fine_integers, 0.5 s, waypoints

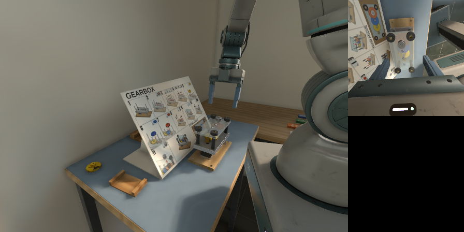R 245 -281 1053, 7 17 -98, -94 33 -1, 80. Base. Camera 273 321 1231, 24 -90 -37, -97 -25 -1
24472,-28135,105285,-17311,24331,1428,8030,0,0,0

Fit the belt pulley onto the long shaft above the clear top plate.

22886,-25715,108708,-17305,24328,1467,8030,-11,-1,10
